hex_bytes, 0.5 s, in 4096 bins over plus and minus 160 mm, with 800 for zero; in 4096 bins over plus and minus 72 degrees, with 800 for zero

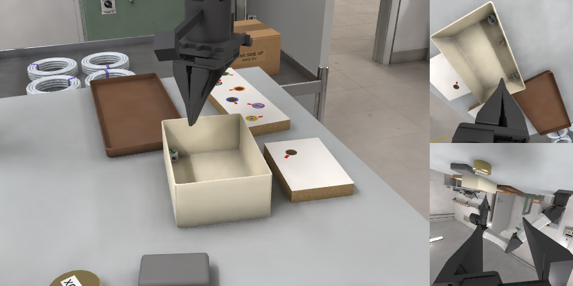R -237 238 257, 34 26 90, -90 37 23, 75. L -31 278 565, -2 100 -4, -90 0 43, 0. Camera 363, -1 49 87, 100 1 0

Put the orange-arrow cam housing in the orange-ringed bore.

80080080180080080000095D78C92A7DF7F5B0FA06
